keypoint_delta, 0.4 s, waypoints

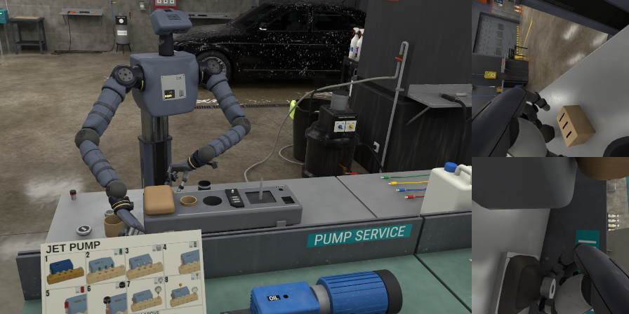R -332 853 1117, -20 71 -68, 96 0 -29, 14, tips 15 25 124, 16 65 125, 6 44 72, -10 40 64, -21 40 57. L -243 848 1582, -42 81 -41, 70 1 -71, 52, tips 15 -1 125, 15 -93 126, 6 -44 75, -10 -40 66, -22 -39 59. Base. Camera 914, 2 40 92, 100 -4 0

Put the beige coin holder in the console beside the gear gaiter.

R501462504521499493494499503t503525491i503475491m500500495r500500495l500500497 L500500500497500503503500497t500500500i500500500m500500500r500500500l500500500 B500500500
